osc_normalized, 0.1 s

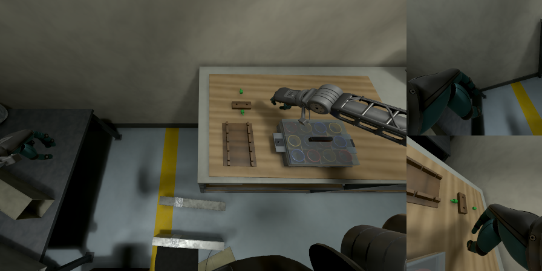R 491 -485 104, 18 -30 -94, 87 49 1, 9, tips 16 28 123, 16 62 123, 6 43 72, -10 40 65. L 546 420 200, 0 0 -100, -100 1 0, 27, tips 15 -26 124, 23 -68 125, 6 -68 125, -10 -40 66. Base. Camera 216 -20 696, 38 -14 -91, -34 -94 0

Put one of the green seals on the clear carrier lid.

[0.099, 0.043, -0.019, -0.029, -0.022, 0.099, 0.88, -0.002, -0.006, 0.005, -0.004, 0.007, 0.004, 0.000, 0.000, 0.000, 0.000, 0.000, 0.000, 0.000, 0.000, 0.000, 0.000, 0.000, 0.000, 0.43, 0.000, 0.000, 0.000, 0.000, 0.000, 0.000, 0.000, 0.000, 0.000, 0.000, 0.000, 0.000, 0.000, 0.000, 0.000]
